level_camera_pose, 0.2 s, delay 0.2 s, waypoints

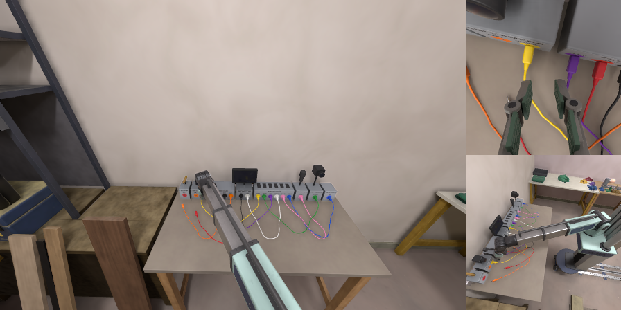R -181 768 772, -7 94 32, 97 0 23, 30. Base. Camera 1691, 0 50 86, 100 0 0
R455692443493594532597500523030 B500500500

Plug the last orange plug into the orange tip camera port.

R428693439488594530592499539030
